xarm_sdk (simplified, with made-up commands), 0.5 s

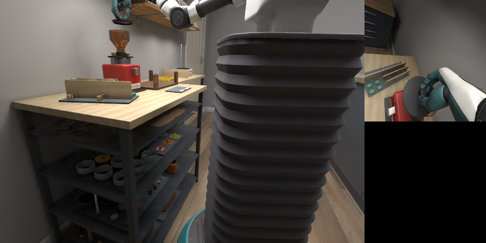R 583 -407 1213, -1 1 -100, 91 42 0, 14, tips 15 31 124, 24 60 125, 6 60 125, -10 43 56, -22 42 51. Base. Camera 256 624 1025, 2 -95 -32, -100 -3 2
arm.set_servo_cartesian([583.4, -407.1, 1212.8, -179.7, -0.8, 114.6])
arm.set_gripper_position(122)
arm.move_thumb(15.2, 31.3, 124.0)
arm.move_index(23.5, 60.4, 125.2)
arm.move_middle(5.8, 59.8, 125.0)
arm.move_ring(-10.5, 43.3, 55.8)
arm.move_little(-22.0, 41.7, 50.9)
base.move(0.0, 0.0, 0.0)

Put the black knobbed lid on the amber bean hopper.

arm.set_servo_cartesian([621.8, -446.4, 1190.5, -179.9, 0.0, 114.5])
arm.set_gripper_position(0)
arm.move_thumb(16.6, 48.7, 118.5)
arm.move_index(22.0, 51.2, 122.3)
arm.move_middle(5.6, 51.4, 121.5)
arm.move_ring(-10.2, 42.7, 55.8)
arm.move_little(-21.4, 41.3, 50.9)
base.move(0.0, -0.1, 0.0)
